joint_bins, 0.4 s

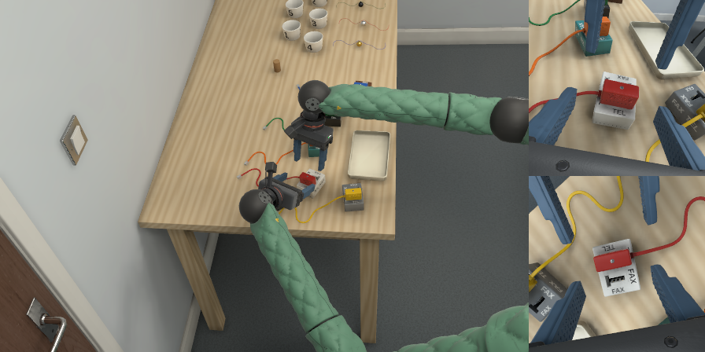R joints 67 -4 -62 52 -113 90 -66, 918 227 108, -11 24 -97, 91 41 0, 69. L joints 27 26 -7 85 -99 75 -59, 892 288 82, 36 -80 -47, -91 -41 0, 81. Torso joints 695. Camera -72 800 1369, 61 -26 -75, -52 -84 -13

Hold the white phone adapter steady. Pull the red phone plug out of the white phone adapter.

125 125 126 127 126 125 130 153 125 125 125 122 127 122 119 153 128
